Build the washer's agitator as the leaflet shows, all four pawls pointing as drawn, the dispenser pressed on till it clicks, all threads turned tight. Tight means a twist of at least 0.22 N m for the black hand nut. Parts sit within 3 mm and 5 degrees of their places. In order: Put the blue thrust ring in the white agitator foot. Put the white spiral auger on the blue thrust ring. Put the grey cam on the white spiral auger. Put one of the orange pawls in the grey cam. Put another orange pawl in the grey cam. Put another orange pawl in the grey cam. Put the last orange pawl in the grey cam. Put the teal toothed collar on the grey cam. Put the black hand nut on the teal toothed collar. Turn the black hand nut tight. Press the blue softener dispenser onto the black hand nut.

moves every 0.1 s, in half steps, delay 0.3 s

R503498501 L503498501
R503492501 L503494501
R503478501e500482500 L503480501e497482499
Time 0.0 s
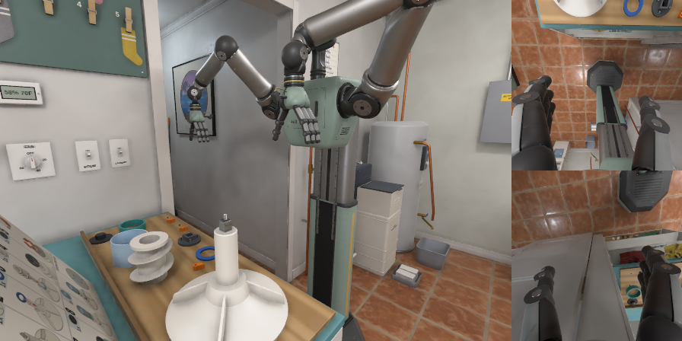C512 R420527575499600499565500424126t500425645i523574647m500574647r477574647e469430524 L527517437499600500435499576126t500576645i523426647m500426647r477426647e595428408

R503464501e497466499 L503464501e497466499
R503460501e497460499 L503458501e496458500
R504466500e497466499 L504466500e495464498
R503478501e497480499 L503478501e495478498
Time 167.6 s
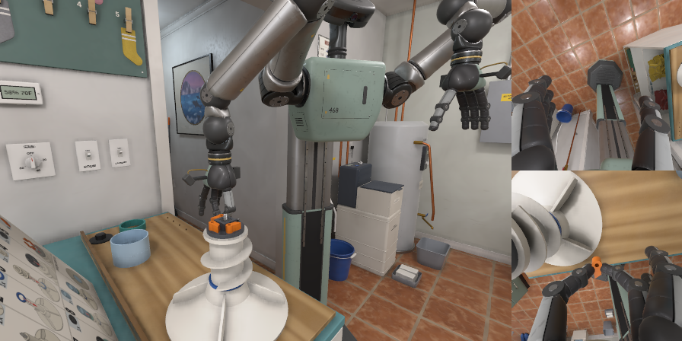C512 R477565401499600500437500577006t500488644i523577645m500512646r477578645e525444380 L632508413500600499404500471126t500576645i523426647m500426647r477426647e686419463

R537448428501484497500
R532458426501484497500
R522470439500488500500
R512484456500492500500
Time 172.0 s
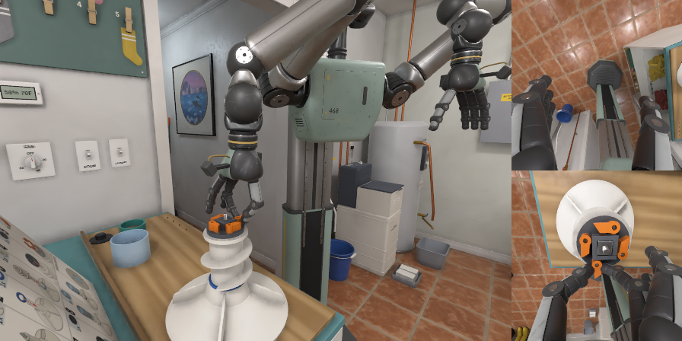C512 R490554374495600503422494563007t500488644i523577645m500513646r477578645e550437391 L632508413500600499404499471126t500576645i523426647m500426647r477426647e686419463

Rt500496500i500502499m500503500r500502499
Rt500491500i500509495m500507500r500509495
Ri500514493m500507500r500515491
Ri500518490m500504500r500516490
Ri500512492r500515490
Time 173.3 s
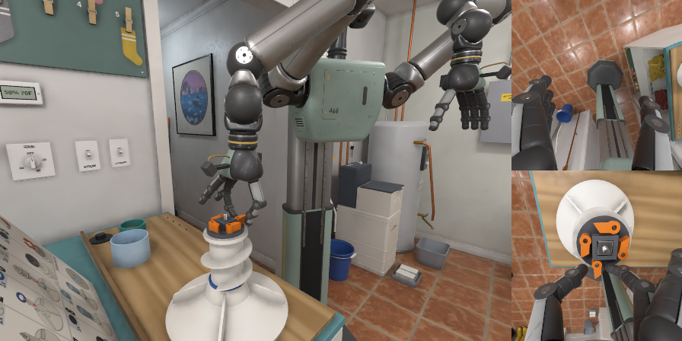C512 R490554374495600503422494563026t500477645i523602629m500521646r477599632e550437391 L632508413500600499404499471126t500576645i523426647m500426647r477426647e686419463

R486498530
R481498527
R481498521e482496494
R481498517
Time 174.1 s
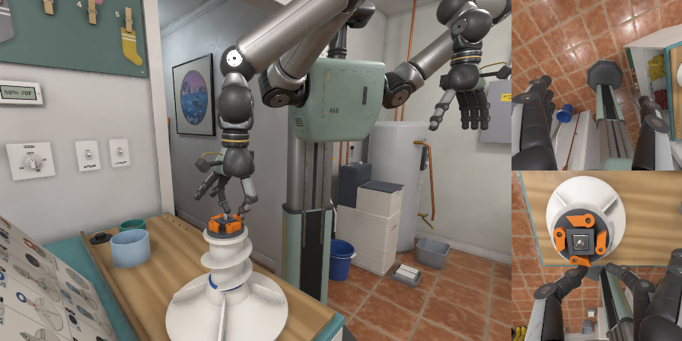C512 R485554381495600503422494563026t500477645i523602629m500521646r477600632e547436390 L632508413500600499404499471126t500576645i523426647m500426647r477426647e686419463

hold
hold
hold
R505486507
R508470510
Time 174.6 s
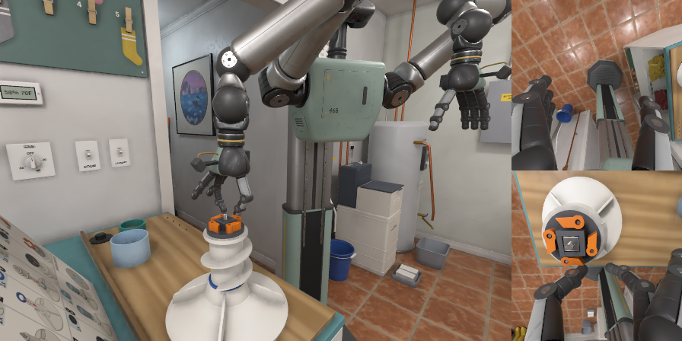C512 R483554383495600503422494563026t500477645i523602629m500521646r477600632e545436389 L632508413500600499404499471126t500576645i523426647m500426647r477426647e686419463

R507454497494498502500
R503444477488498507500
R495450446479500511500
R488468420473498513500e520494517
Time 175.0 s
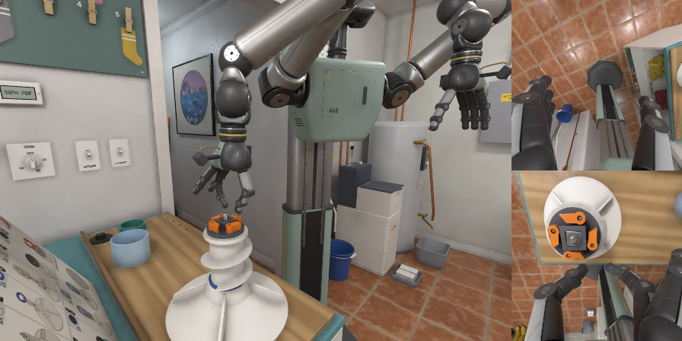C512 R485550383495600503422494563026t500477645i523602629m500521646r477600632e547434391 L632508412500600499404500471126t500576645i523426647m500426647r477426647e686419463

R484496409471498514500e514514498
R483520414471500514500e513532486
R487530438479500511500
R493526464485498506500
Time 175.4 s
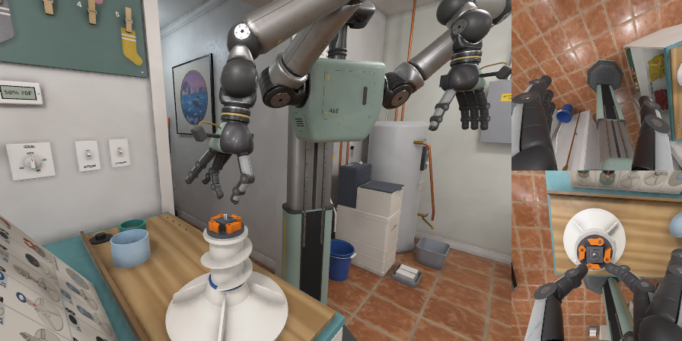C512 R483541370486598486422497562026t500477645i523602629m500521646r477600632e552430397 L632508413500600499404499471126t500576645i523426647m500426647r477426647e686419463

R496514486
R498502501496500502500
hold
hold
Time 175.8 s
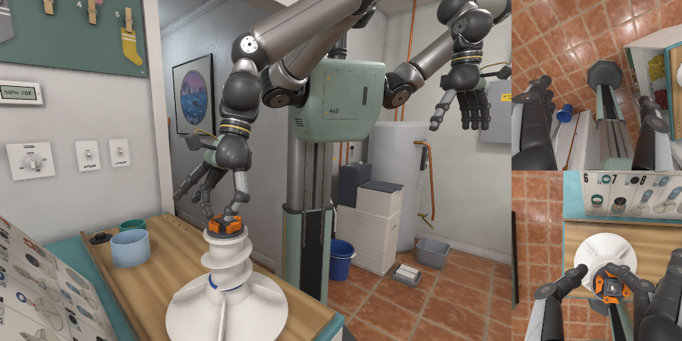C512 R480547357480594474421500562026t500477645i523602629m500521646r477600632e554436393 L632508412500600499404500471126t500576645i523426647m500426647r477426647e686419463

hold
hold
R498500501
hold
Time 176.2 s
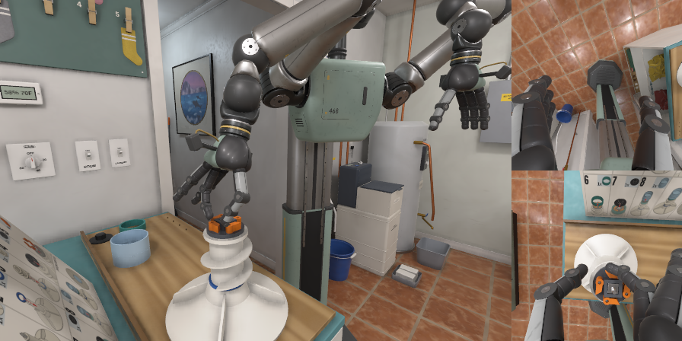C512 R480547357479594473421500562026t500477645i523602629m500521646r477600632e554436393 L632508413500600499404499471126t500576645i523426647m500426647r477426647e686419463

hold
hold
R499498503e492490501
Re476470506
Re465456510
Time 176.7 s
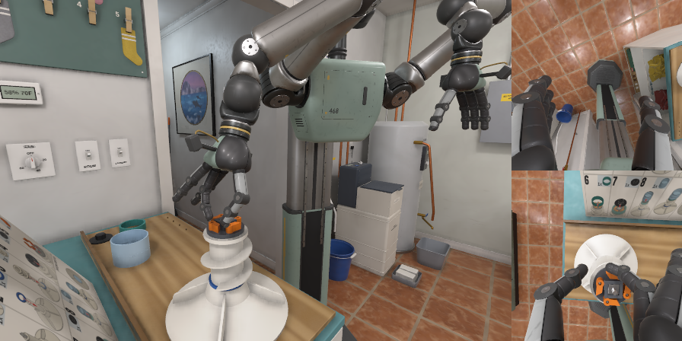C512 R480547357479594473421500562026t500477645i523602629m500521646r477600632e554437393 L632508413500600499404500471126t500576645i523426647m500426647r477426647e686419463

R498498501e459454511
R498500501e458460509
R498514501e472488496
R499530503e489516483
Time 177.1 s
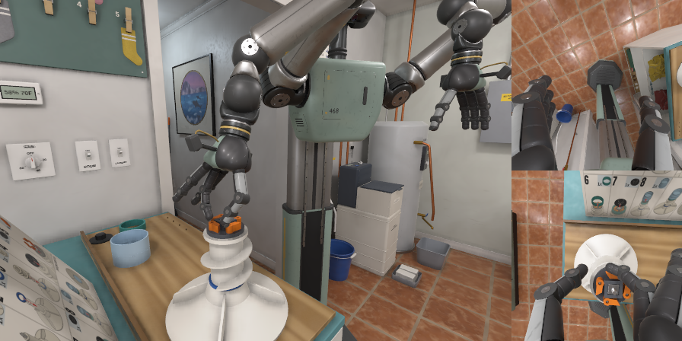C512 R480547357479594473421500562026t500477645i523602629m500521646r477600632e550431394 L632508413500600499404499471126t500576645i523426647m500426647r477426647e686419463

R501532502e496524480
R503524501
R503514507
R504504509
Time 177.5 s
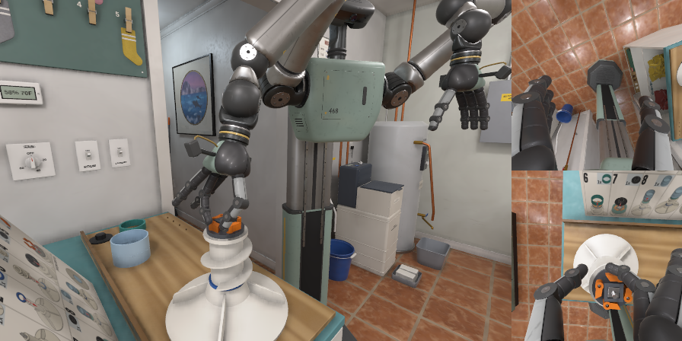C512 R480550357479594473421500562026t500477645i523602629m500521646r477600632e543427394 L632508413500600499404499471126t500576645i523426647m500426647r477426647e686419463

R505498511
R504498509
R502498504
R500498500
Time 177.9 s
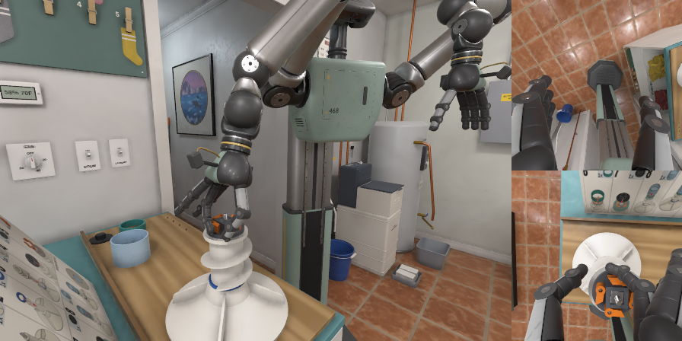C512 R481554357479594473421500562026t500477645i523602629m500521646r477600632e543430392 L632508412500600499404500471126t500576645i523426647m500426647r477426647e686419463

R497490497
R497478497
R505462507
R517452519
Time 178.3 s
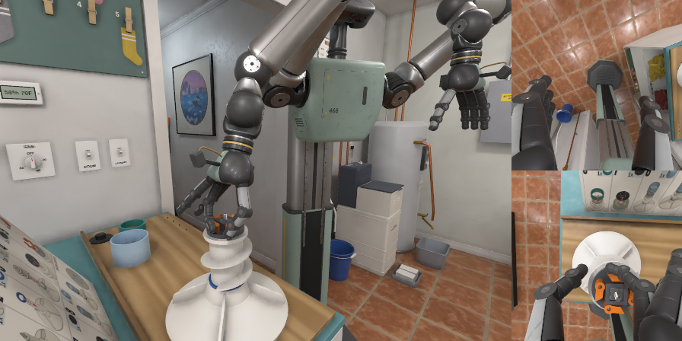C512 R481554358479594473421500562026t500477645i523602629m500521646r477600632e544430392 L632508413500600499404499471126t500576645i523426647m500426647r477426647e686419463

R526456526
R528468525e525478535
R518484516e515488520
Re504498505
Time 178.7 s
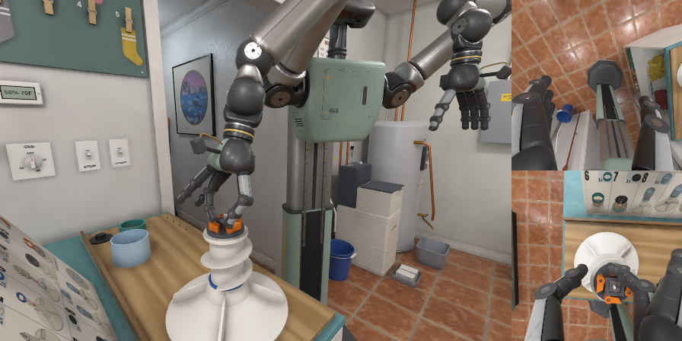C512 R483547359479594473421500562026t500477645i523602629m500521646r477600632e547425397 L632508412500600499404500471126t500576645i523426647m500426647r477426647e686419463

hold
hold
hold
hold
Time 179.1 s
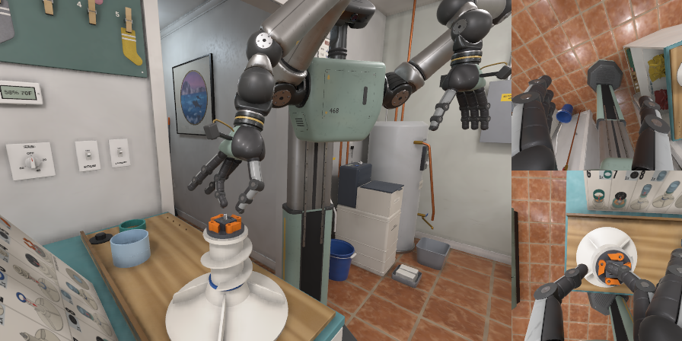C512 R487543363479594473421500562026t500477645i523602629m500521646r477600632e550422402 L632508413500600499404499471126t500576645i523426647m500426647r477426647e686419463

hold
hold
Rt500497500m500503500
Rt500494500m500506500
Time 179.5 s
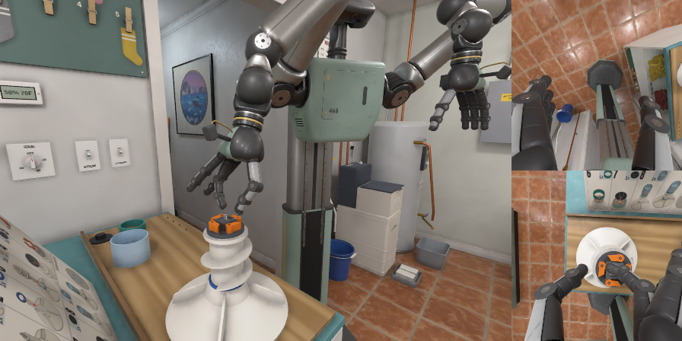C512 R486543362479594473421500562026t500477645i523602629m500521646r477600632e550421402 L632508413500600499404500471126t500576645i523426647m500426647r477426647e686419463

Rt500492500m500508500
R499498503t500494500
hold
hold
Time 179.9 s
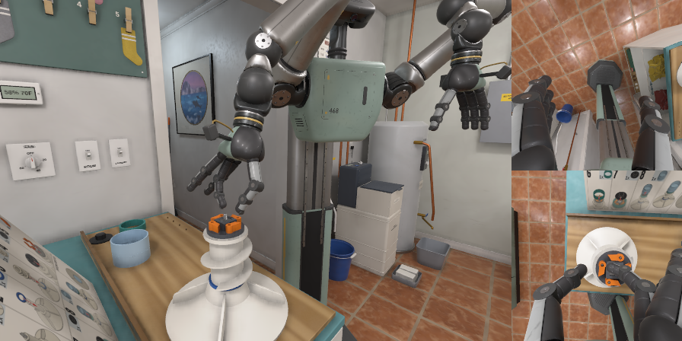C512 R487543362479594473421500562030t500475645i523602629m500523646r477600632e550421402 L632508413500600499404499471126t500576645i523426647m500426647r477426647e686419463

hold
hold
R499498503
hold
R497500503
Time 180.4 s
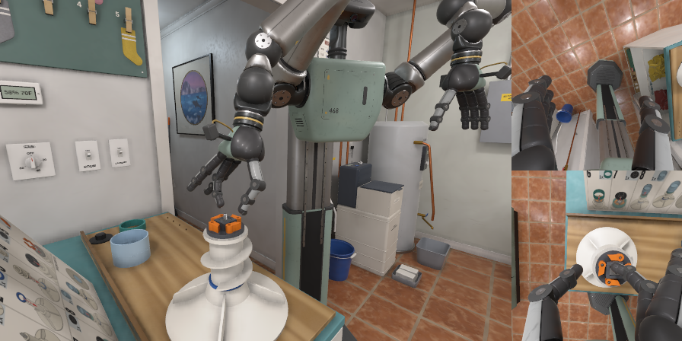C512 R487543362479594473421500562042t500469645i523602629m500529646r477600632e550421402 L632508413500600499404499471126t500576645i523426647m500426647r477426647e686419463

R487504505
R476512510
R464520513
R456524514
R462524512
R474524511
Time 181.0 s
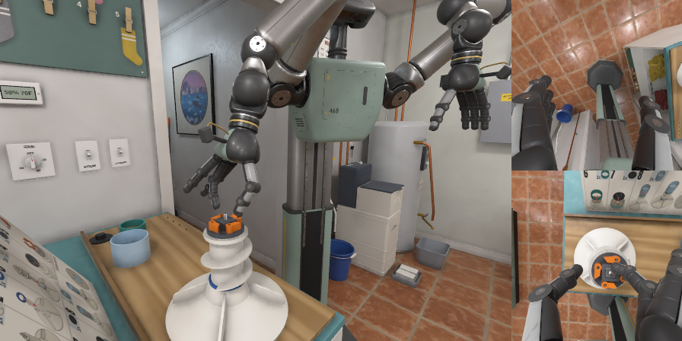C512 R483545364479594473421500562042t500469645i523602629m500529646r477600632e548422400 L632508413500600499404499471126t500576645i523426647m500426647r477426647e686419463

R486524508
R496524506e489516483
R498518505
R494512507
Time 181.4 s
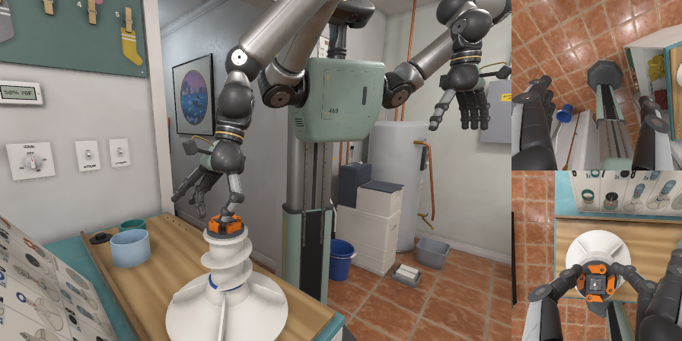C512 R476550365479594473421500562042t500469645i523602629m500529646r477600632e541425394 L632508413500600499404500471126t500576645i523426647m500426647r477426647e686419463

R491506504
R489500500
R496498495
R504498490
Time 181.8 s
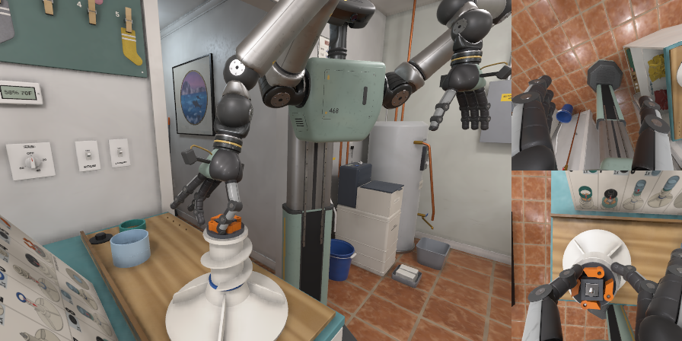C512 R475554366479594473421500562042t500469645i523602629m500529646r477600632e538428391 L632508413500600499404499471126t500576645i523426647m500426647r477426647e686419463

R513498486
R521498483
R525496481
R525496481
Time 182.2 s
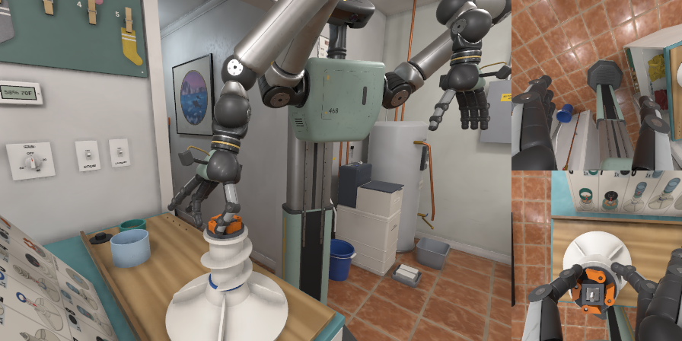C512 R475554364479594473421500562042t500469645i523602629m500529646r477600632e538429391 L632508413500600499404500471126t500576645i523426647m500426647r477426647e686419463

R522498484
R519500488
R514500492
R511498495
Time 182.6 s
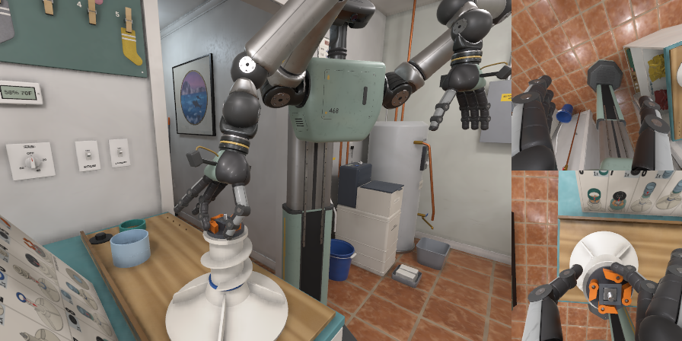C512 R480554359479594473421500562042t500469645i523602629m500529646r477600632e543429392 L632508413500600499404500471126t500576645i523426647m500426647r477426647e686419463

R506498498
R500496500
R496490500
R496482500e495486509
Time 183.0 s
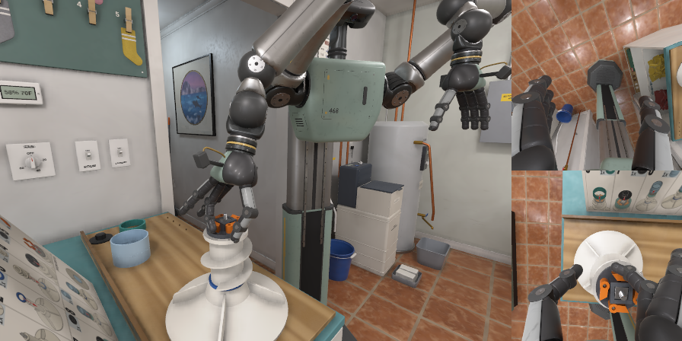C512 R483554357479594473421500562042t500469645i523602629m500529646r477600632e546430393 L632508413500600499404500471126t500576645i523426647m500426647r477426647e686419463

R505464507e505474522
R515450515e520466537
R525454524e530470540
R527468528e530480535
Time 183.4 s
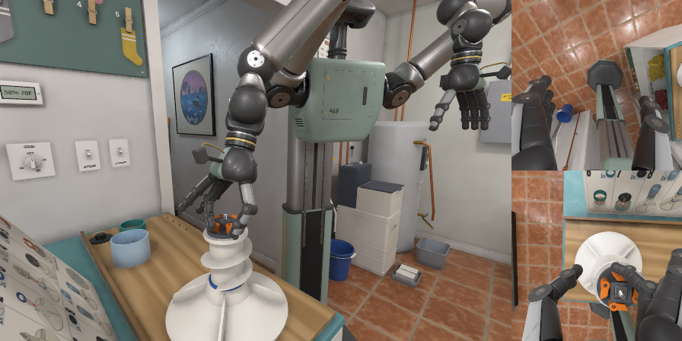C512 R483551357479594473421500562042t500469645i523602629m500529646r477600632e545428394 L632508413500600499404500471126t500576645i523426647m500426647r477426647e686419463

R519484518e519490520
hold
hold
R496500500
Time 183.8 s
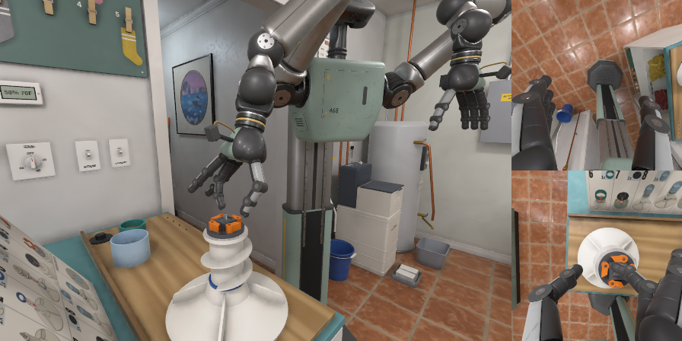C512 R488543361479594473421500562042t500469645i523602629m500529646r477600632e551422402 L632508413500600499404499471126t500576645i523426647m500426647r477426647e686419463

hold
hold
hold
hold
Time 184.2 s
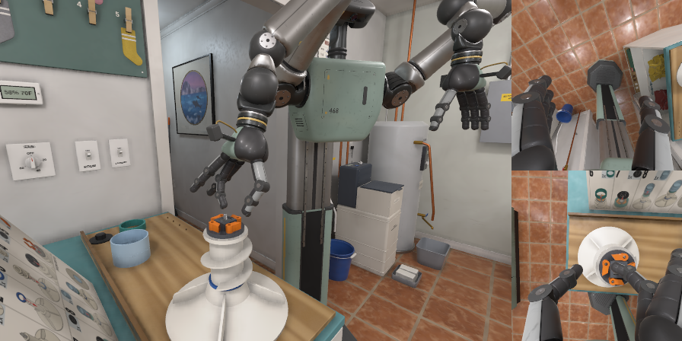C512 R488543361479594473421500562042t500469645i523602629m500529646r477600632e551421403 L632508412500600499404500471126t500576645i523426647m500426647r477426647e686419463

hold
hold
hold
R499498503
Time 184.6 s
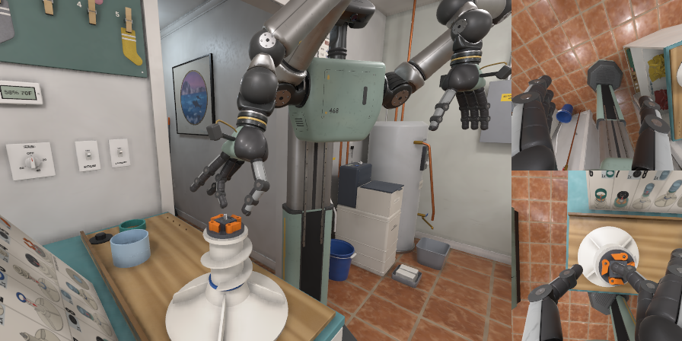C512 R488543362479594473421500562042t500469645i523602629m500529646r477600632e551421403 L632508413500600499404499471126t500576645i523426647m500426647r477426647e686419463

hold
R497498503
R487504505
R474510511
R462518514
R455522517
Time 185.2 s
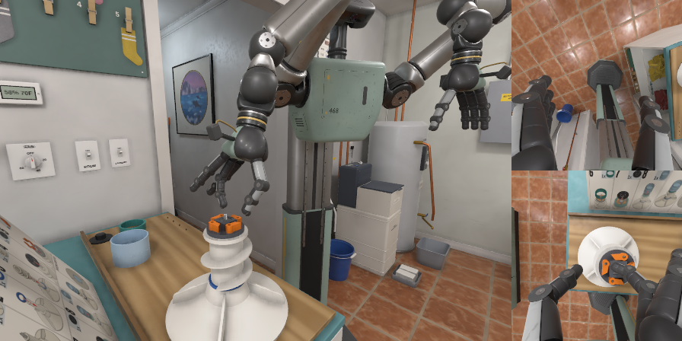C512 R488543362479594473421500562042t500469645i523602629m500529646r477600632e551421403 L632508413500600499404499471126t500576645i523426647m500426647r477426647e686419463

R457522516
R464522513
R480524509
R492524506
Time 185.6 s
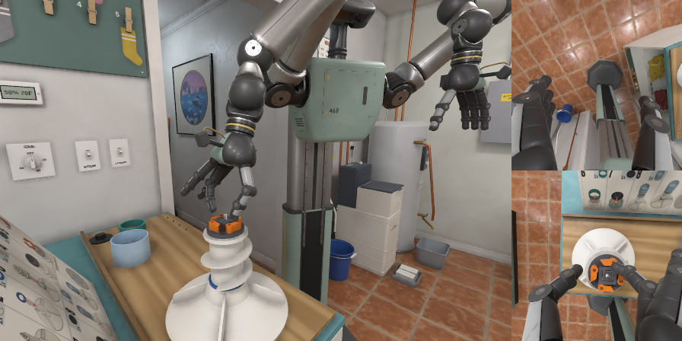C512 R481546364479594473421500562042t500469645i523602629m500529646r477600632e545423398 L632508413500600499404499471126t500576645i523426647m500426647r477426647e686419463

R499520507e493514488
R499514507e492508490
R493508505
R489502500
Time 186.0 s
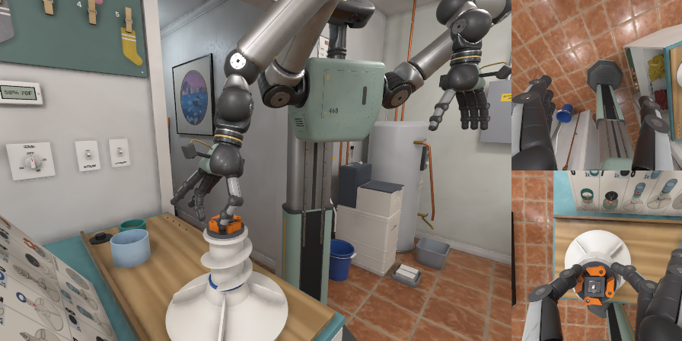C512 R476552365479594473421500562042t500469645i523602629m500529646r477600632e540427393 L632508413500600499404500471126t500576645i523426647m500426647r477426647e686419463

R491498495
R499498492
R512498486
R520498481
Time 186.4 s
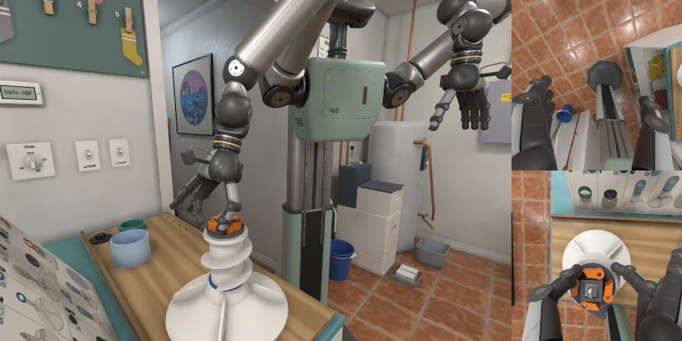C512 R475554366479594473421500562042t500469645i523602629m500529646r477600632e537428391 L632508413500600499404499471126t500576645i523426647m500426647r477426647e686419463

R524496479
R525496481
R524498485
R521500489
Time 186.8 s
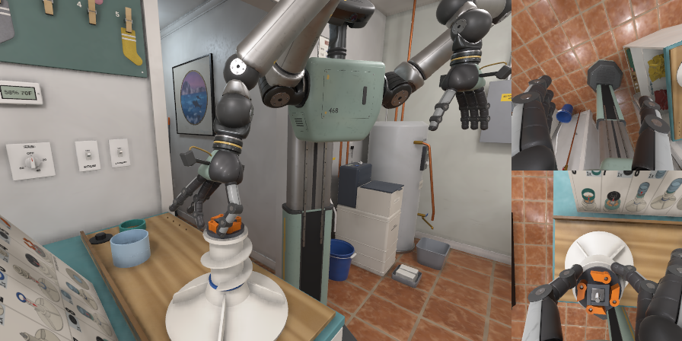C512 R477554362479594473421500562042t500469645i523602629m500529646r477600632e539429391 L632508413500600499404500471126t500576645i523426647m500426647r477426647e686419463

R514498492
R510498494
R507498495
R502498499
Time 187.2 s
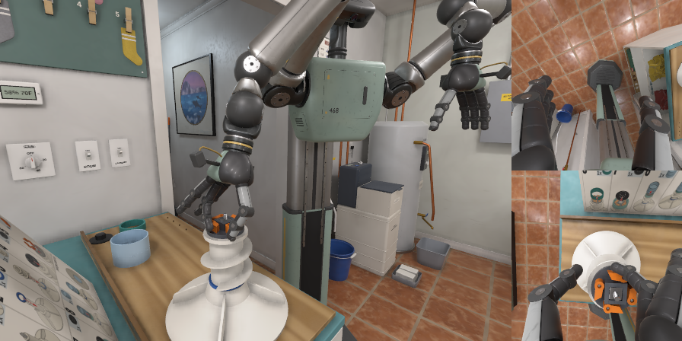C512 R482554358479594473421500562042t500469645i523602629m500529646r477600632e544429392 L632508413500600499404500471126t500576645i523426647m500426647r477426647e686419463

R497492499
R496482500
R503464507e506474524
R513450516e516464539
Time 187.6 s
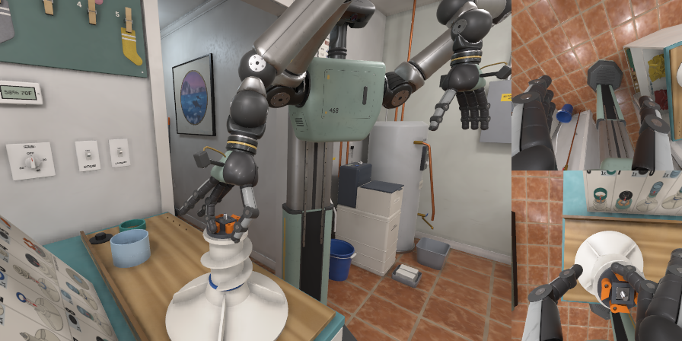C512 R483554357479594473421500562042t500469645i523602629m500529646r477600632e546430393 L632508413500600499404499471126t500576645i523426647m500426647r477426647e686419463

R523454525e526468541
R529466527e531478537
R519482518e520490522
Re507498506
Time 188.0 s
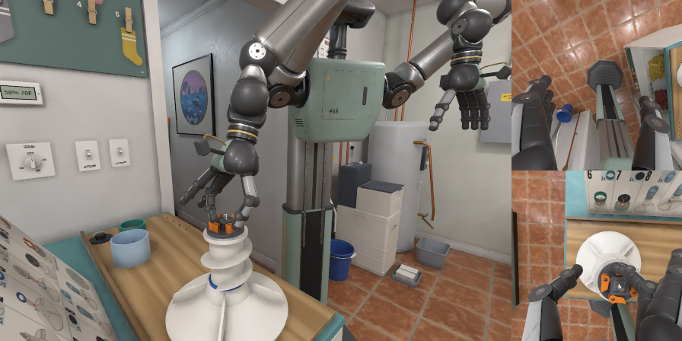C512 R484547358479594473421500562042t500469645i523602629m500529646r477600632e547424398 L632508412500600499404500471126t500576645i523426647m500426647r477426647e686419463

R498500501
hold
hold
hold
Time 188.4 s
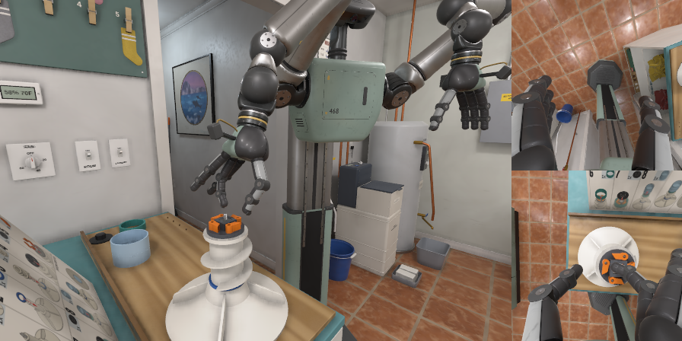C512 R489543362479594473421500562042t500469645i523602629m500529646r477600632e551421403 L632508413500600499404499471126t500576645i523426647m500426647r477426647e686419463

hold
hold
R488498512499508498500t500498500m500502500
R473500524500516496500t500494500m500506500
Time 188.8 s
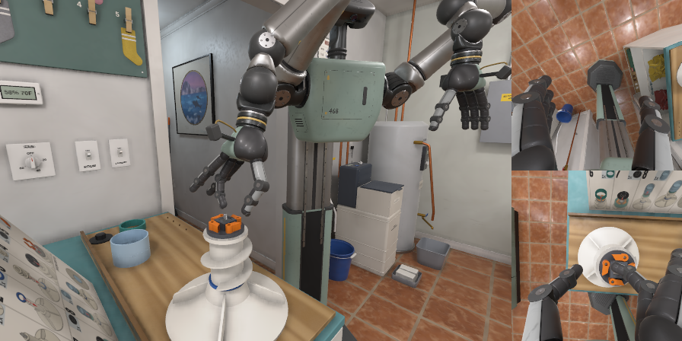C512 R488543361479594473421500562042t500469645i523602629m500529646r477600632e551421403 L632508413500600499404500471126t500576645i523426647m500426647r477426647e686419463

R451504544501524491500t500491500m500509500
R434510560500532489500t500489500m500511500e429488476
R425514569499538487500t500488500m500511500
R421516570499540487500t500488500m500511500
